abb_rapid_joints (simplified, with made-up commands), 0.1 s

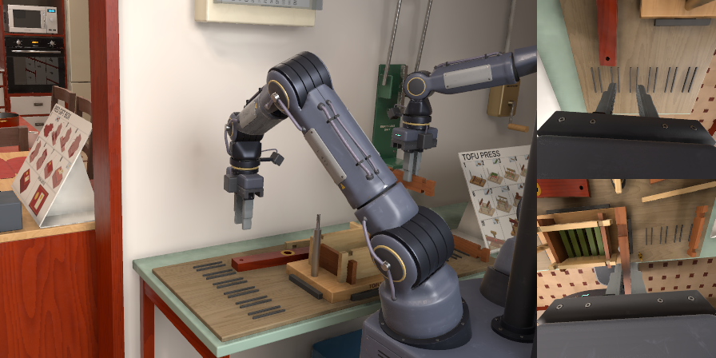R joints -10 15 13 100 -23 75 31, 406 -147 1055, 0 -1 -100, -1 -100 1, 11. L joints 6 35 8 82 -27 66 -83, 535 255 954, 0 0 -100, -100 10 0, 33. Torso joints 500. Base. Camera -591 919 1402, 81 -53 -25, -53 -84 5
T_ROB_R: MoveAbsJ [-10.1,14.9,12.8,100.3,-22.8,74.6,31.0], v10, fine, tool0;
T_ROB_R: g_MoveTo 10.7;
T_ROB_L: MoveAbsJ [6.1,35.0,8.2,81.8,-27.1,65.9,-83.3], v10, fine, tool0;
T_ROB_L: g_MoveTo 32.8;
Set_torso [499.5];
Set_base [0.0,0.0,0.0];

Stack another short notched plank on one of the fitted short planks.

T_ROB_R: MoveAbsJ [-14.0,20.9,13.6,101.9,-24.3,69.1,38.4], v300, fine, tool0;
T_ROB_R: g_MoveTo 0.0;
Set_base [-0.1,0.0,0.0];
